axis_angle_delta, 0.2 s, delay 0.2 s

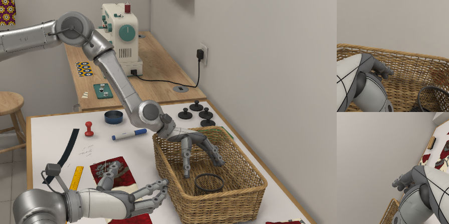R 525 -404 264, 70 71 5, 71 -69 -16, 104, tips 9 -10 133, 25 112 135, 7 113 135, -11 113 131. L 777 -174 94, 21 -64 -74, -95 -31 0, 104, tips 9 10 133, 25 -112 135, 7 -113 135, -11 -113 131. Camera 342 -1185 820, 27 85 -45, 96 -28 4

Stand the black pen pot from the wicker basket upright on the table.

right position: 0.0 0.0 0.0; rotation: -0.73 -0.69 -0.06 0.1
left position: -2.0 -4.3 0.1; rotation: 0.05 0.00 -1.00 12.5
